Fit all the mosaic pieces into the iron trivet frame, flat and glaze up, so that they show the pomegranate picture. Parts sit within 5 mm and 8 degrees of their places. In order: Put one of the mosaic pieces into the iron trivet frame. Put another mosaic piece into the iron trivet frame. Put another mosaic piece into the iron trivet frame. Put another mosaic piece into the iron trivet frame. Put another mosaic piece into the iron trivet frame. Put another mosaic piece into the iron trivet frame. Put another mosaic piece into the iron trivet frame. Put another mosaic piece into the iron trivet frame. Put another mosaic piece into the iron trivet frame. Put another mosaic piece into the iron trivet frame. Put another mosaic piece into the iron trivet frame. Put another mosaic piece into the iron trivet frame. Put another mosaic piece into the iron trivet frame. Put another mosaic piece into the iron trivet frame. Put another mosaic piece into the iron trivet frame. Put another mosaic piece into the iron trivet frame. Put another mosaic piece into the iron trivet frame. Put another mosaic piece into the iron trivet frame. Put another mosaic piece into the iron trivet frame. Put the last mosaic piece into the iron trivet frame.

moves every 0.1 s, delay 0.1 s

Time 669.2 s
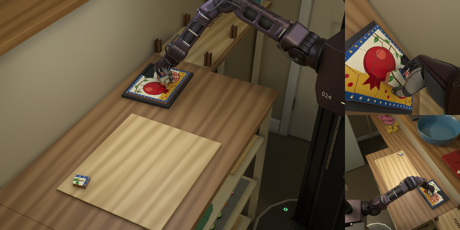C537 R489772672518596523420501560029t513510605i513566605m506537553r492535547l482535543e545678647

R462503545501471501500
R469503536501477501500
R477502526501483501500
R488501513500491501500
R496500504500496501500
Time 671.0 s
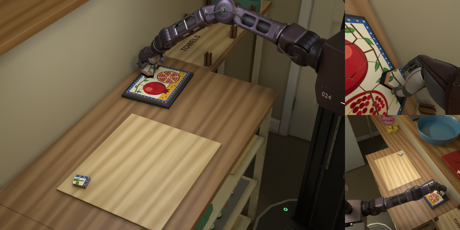C537 R473773691507596528403500523029t513510605i513566605m506537553r492536547l482535542e549696661

R502506498
R502507498
R502504498
R502502497
R503500495
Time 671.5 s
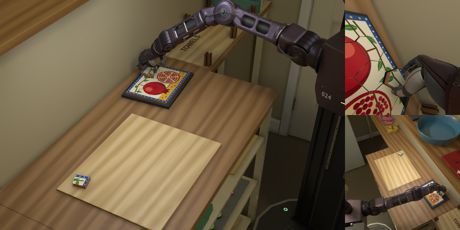C537 R473776691507596529403500523029t513510605i513566605m506537553r492536547l482535542e548698661

R503499495
R502499496
R502500497
R502501498
hold
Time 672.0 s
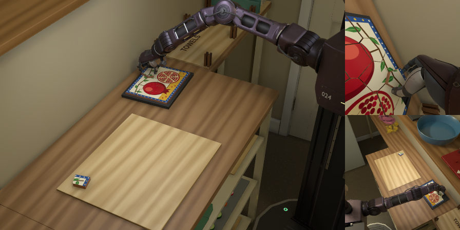C537 R473776689507596528403500523029t513510605i513566605m506537553r492536547l482535542e548697660

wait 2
Rt500506500i500494500
Rt500499500i500499500
Rt500498500i500502500
Rt500496500i500504500
hold
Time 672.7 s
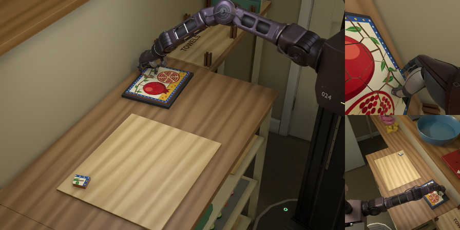C537 R473776689507596528403500523032t513508605i513568605m506537553r492536547l482535542e548697660

hold
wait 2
R501498499
R501495499
R501491499m500500501r500499501l500500501
R501487499t500501500i500501500m500499505
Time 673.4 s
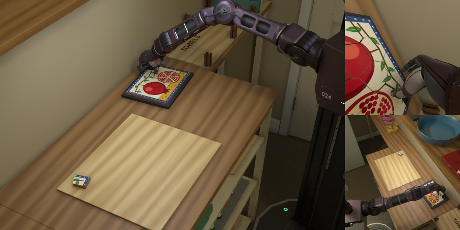C537 R473776689507596529403500523036t513506605i512571605m506537553r492536547l482535542e548697660

R502486496500503500500t500504500i500497500m500499509r500498508l501498507
R504487493499509500500t501508500i501492500m500500506r500499506l501498506
R507491487498516501500t500502500i500497500m500500505r500499506l501499505e494485487
R510492482496524502500t500499500i500503500r500500502e491484483
R512495477495530503500r500500502l500500501e489486480
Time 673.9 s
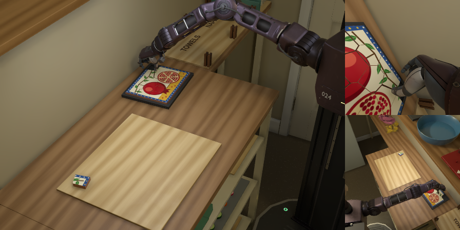C537 R474771687509596526406500533028t513511605i513566605m506536561r492534554l482533549e548690658

R514497474495535503500
R514499473495537504500t500499500
R515499472495538505500
R515499472496538506500
R516499472497538506500e491498480
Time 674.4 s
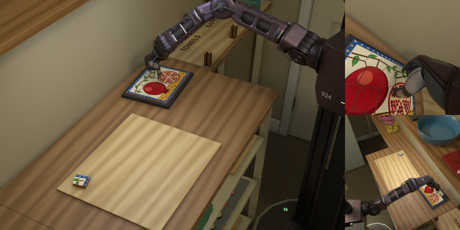C537 R480770675514598512438500578033t513508605i513570605m506536563r492534556l482533550e543685648

R515499473498537507500e491499480
R516500472498537507500e491501481
R515501473499536507500e492503483
R514501474499535506500e492505483
R512501478500529505500
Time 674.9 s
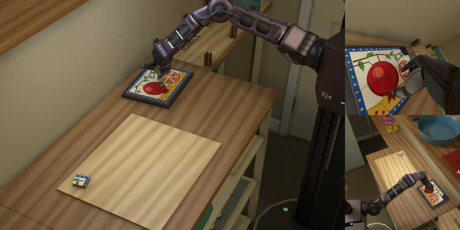C537 R487770662506600501495499600033t513508605i513571605m506536563r492534556l482533550e539683639

R510502483500523504500
R507501490501514502500
R504500495500507501500
hold
hold
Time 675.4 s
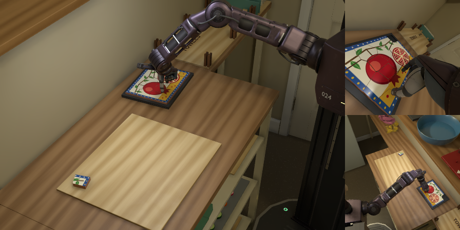C537 R491771655500600501529499596033t513508605i513571605m506536563r492534556l482533550e537685634

hold
hold
R501500500
R501500501
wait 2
R501499500
hold
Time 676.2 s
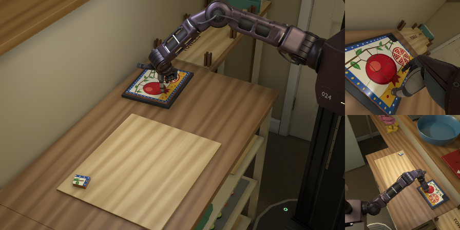C537 R491771655501600500528500596033t513508605i513571605m506536563r492534556l482533550e537685635

hold
B501500500
B507502500
B515504500
B523507500
B530509500
B538511500
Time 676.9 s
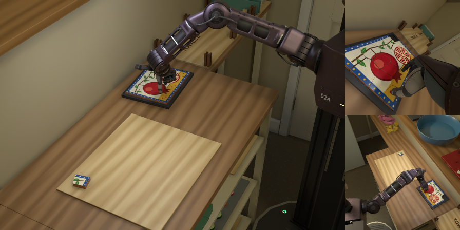C537 R488771651500600500528500596033t513508605i513571605m506536563r492534556l482533550e535685630

B545513500
B551515500
B556517500
B561518500
B565519500
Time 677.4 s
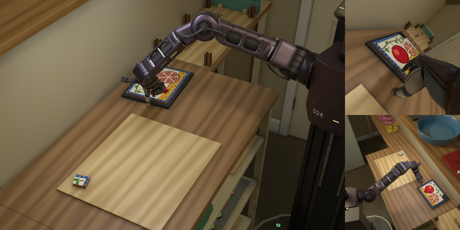C537 R475771626500600500528500596033t513508605i513571605m506536563r492534556l482533550e520685602

B569520500
B570521500
B572521500
B572521501
B571521501
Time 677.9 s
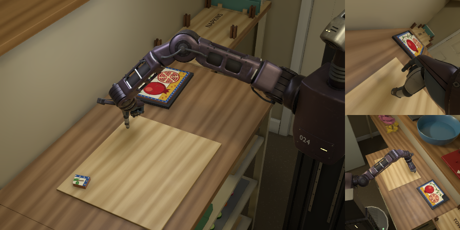C537 R459771596501600500528500596033t513508605i513571605m506536563r492534556l482533550e506685576

B571521500
B567520500
B565519500
B561518500
B557516500
